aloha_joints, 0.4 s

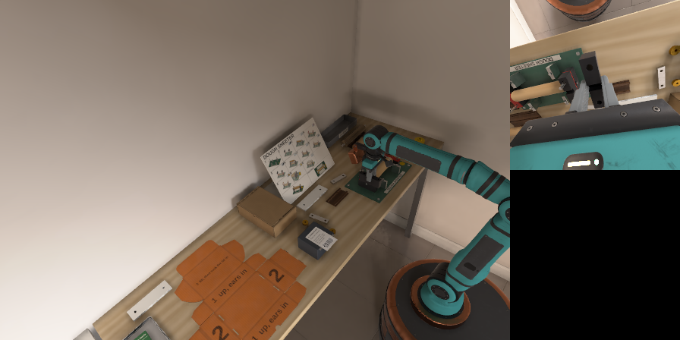R joints 23 -15 106 1 89 -4, 467 -171 176, 0 1 -100, 34 94 1, 24. Base. Camera 349 1047 1269, 39 -66 -64, -90 -41 -13
[0.406, -0.261, 1.851, 0.011, 1.552, -0.064, 0.22, 0.000, 0.000, 0.000]

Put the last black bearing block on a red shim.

[0.653, -0.190, 1.771, 0.001, 1.561, -0.312, 0.15, 0.000, 0.000, 0.000]
